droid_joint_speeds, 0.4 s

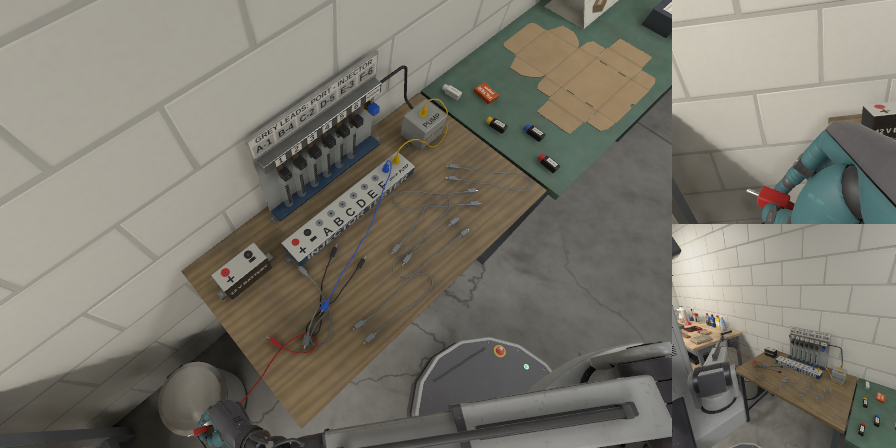R joints -69 80 215 -48 -39 118, 430 778 953, 11 70 -71, 99 -12 4, 0, tips 17 38 122, 16 62 122, 7 33 70, -8 29 64, -17 31 56. Torso joints 696. Base. Camera 305 491 1949, 38 -20 -90, -50 -87 -2

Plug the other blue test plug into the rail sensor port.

[0.00, 0.00, 0.000, 0.00, 0.00, 0.00, 1.00, 0.000, 0.000, 0.000, 0.000, 0.000, 0.000, 0.000, 0.000, 0.000, 0.000, 0.000, 0.000, 0.000, 0.000, 0.000, 0.000, 0.000, 0.000, 0.000]
